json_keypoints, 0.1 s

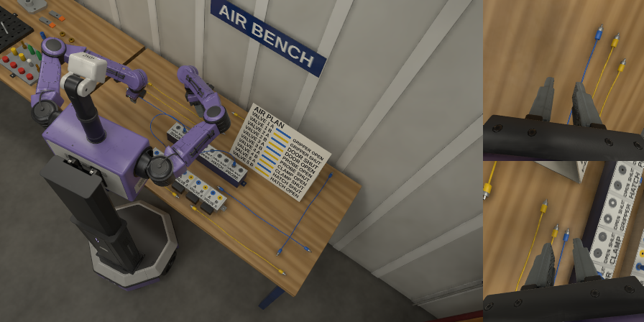R 524 -172 151, -14 -44 -89, -91 -30 29, 30. L 453 153 132, 15 26 -95, 99 -1 15, 30. Base. Camera -434 -659 1657, 47 12 -87, 43 -90 11
{"right": {"points": [540.9, -119.3, 257.2, 546.1, -164.6, 143.4, 501.0, -179.3, 158.0]}, "left": {"points": [435.1, 121.1, 246.0, 477.5, 152.5, 135.5, 428.4, 153.1, 127.9]}, "base": [0.0, 0.0, 0.000]}

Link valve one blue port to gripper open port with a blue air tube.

{"right": {"points": [547.9, -112.2, 242.6, 554.2, -174.8, 137.4, 506.7, -181.3, 150.2]}, "left": {"points": [474.9, 142.7, 233.3, 516.8, 193.4, 130.0, 467.6, 196.7, 123.6]}}
